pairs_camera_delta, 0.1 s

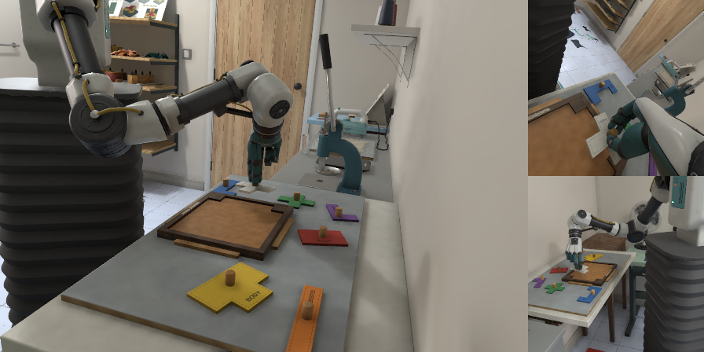R -20 4 882, -6 96 29, -6 -29 95, 8, tips 16 35 124, 24 58 126, 6 57 125, -10 43 56, -22 42 51. Base. Camera 1204, 8 -95 -30

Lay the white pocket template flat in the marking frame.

position x=-3 y=+14 z=+5 rotation rx=+0.5 ry=-8.3 rz=-2.3 grip=-8 thumb thumb_x=+0 thumb_y=+8 thumb_z=-2 index index_x=-1 index_y=-4 index_z=-2 middle middle_x=+0 middle_y=-5 middle_z=-2 ring ring_x=+0 ring_y=+0 ring_z=+0 little little_x=+1 little_y=+0 little_z=+1 | base forward=+0 left=+0 turn_left=+0.0
